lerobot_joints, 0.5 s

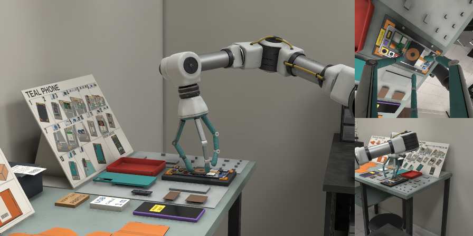R joints 122 38 -107 91 -66 92 51, 541 -119 40, -21 0 -98, -98 1 21, 65, tips 0 -39 200, 33 20 199, -34 20 200. Torso joints 187. Base. Camera 153 1343 476, 30 -93 -19, -95 -30 0
{"j1.pos": 121.6, "j2.pos": 37.6, "j3.pos": -107.5, "j4.pos": 90.8, "j5.pos": -66.1, "j6.pos": 91.7, "j7.pos": 50.5, "grip.pos": 37, "thumb_x.pos": 0.0, "thumb_y.pos": -38.8, "thumb_z.pos": 199.9, "index_x.pos": 33.5, "index_y.pos": 19.5, "index_z.pos": 199.2, "middle_x.pos": -34.0, "middle_y.pos": 19.6, "middle_z.pos": 199.5, "t1.pos": 186.6, "forward.pos": 0.0, "left.pos": 0.0, "turn_left.pos": 0.0}

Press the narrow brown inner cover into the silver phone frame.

{"j1.pos": 122.7, "j2.pos": 37.3, "j3.pos": -107.0, "j4.pos": 90.3, "j5.pos": -65.5, "j6.pos": 93.3, "j7.pos": 50.6, "grip.pos": 38, "thumb_x.pos": 0.0, "thumb_y.pos": -39.0, "thumb_z.pos": 199.9, "index_x.pos": 33.7, "index_y.pos": 19.7, "index_z.pos": 199.2, "middle_x.pos": -34.2, "middle_y.pos": 20.0, "middle_z.pos": 199.6, "t1.pos": 186.6, "forward.pos": 0.0, "left.pos": -0.2, "turn_left.pos": 0.0}
